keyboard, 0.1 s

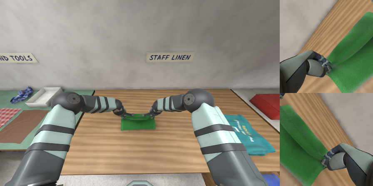R 93 663 438, 2 98 -17, -3 17 98, 0, tips 12 36 103, 14 49 105, 3 49 104, -10 44 102. L -122 659 434, 1 99 -16, 6 -16 -99, 0, tips 12 -38 103, 17 -50 106, 3 -48 104, -11 -43 102. Base. Head 0 42. Camera 1535, 0 67 74, 100 0 0

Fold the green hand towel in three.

R> f5 w3 L> f5 w4
